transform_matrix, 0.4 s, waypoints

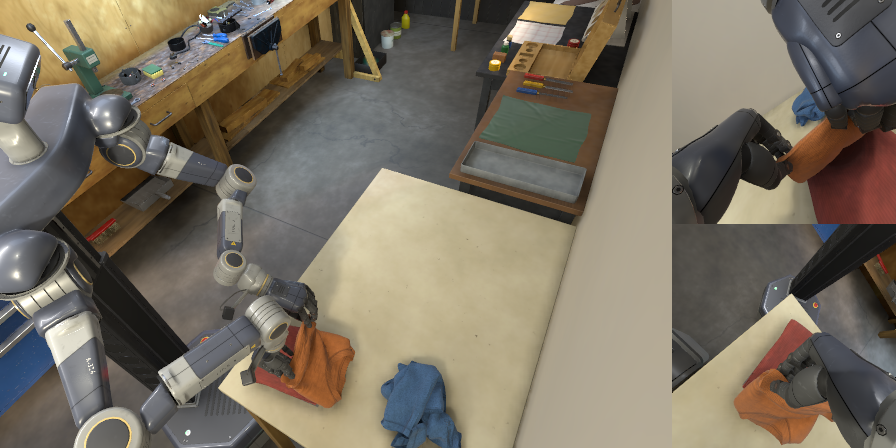R 441 -254 940, 44 -16 -88, -83 30 -47, 2, tips 19 36 125, 21 54 127, 2 52 126, -12 47 121, -28 49 109. L 488 -126 941, 35 -13 -93, -87 31 -37, 3, tips 10 -33 123, 22 -50 126, 3 -51 128, -13 -47 122, -28 -49 109. Base. Camera 638 -622 1859, -6 66 -75, 99 -3 -10
right matrix: -0.337 -0.831 0.443 0.441 -0.942 0.298 -0.156 -0.254 -0.002 -0.469 -0.883 0.940; gripper: 0.002; thumb: 0.019 0.036 0.125; index: 0.021 0.054 0.127; middle: 0.002 0.052 0.126; ring: -0.012 0.047 0.121; little: -0.028 0.049 0.109
left matrix: -0.339 -0.873 0.350 0.488 -0.941 0.314 -0.126 -0.126 0.000 -0.372 -0.928 0.941; gripper: 0.003; thumb: 0.010 -0.033 0.123; index: 0.022 -0.050 0.126; middle: 0.003 -0.051 0.128; ring: -0.013 -0.047 0.122; little: -0.028 -0.049 0.109
base: 0.000 0.000 0.000

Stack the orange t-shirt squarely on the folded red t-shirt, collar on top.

right matrix: -0.341 -0.831 0.439 0.400 -0.940 0.302 -0.159 -0.240 -0.001 -0.467 -0.884 0.909; gripper: 0.000; thumb: 0.020 0.076 0.102; index: 0.018 0.025 0.112; middle: 0.005 0.040 0.119; ring: -0.012 0.045 0.119
left matrix: -0.338 -0.852 0.399 0.448 -0.941 0.307 -0.143 -0.111 -0.001 -0.424 -0.906 0.907; gripper: 0.000; thumb: 0.020 -0.071 0.104; index: 0.018 -0.025 0.113; middle: 0.005 -0.035 0.119; ring: -0.013 -0.048 0.122
